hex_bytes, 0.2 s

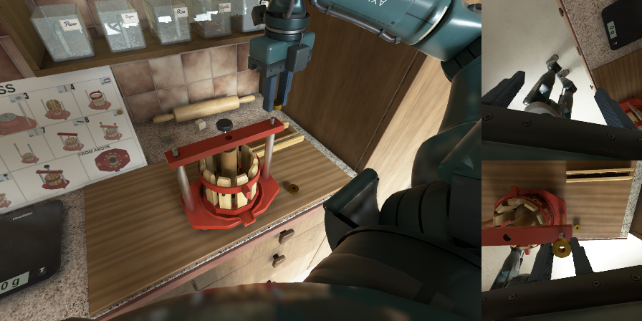R 69 230 401, -1 100 1, 78 0 63, 28. L -377 166 -54, 0 100 0, 20 0 98, 110. Base. Head -38 45. Camera 1410, 0 70 71, 100 0 0

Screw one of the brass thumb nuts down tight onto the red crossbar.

8007FB82F800800800CBE800800800800800800000800800800800800
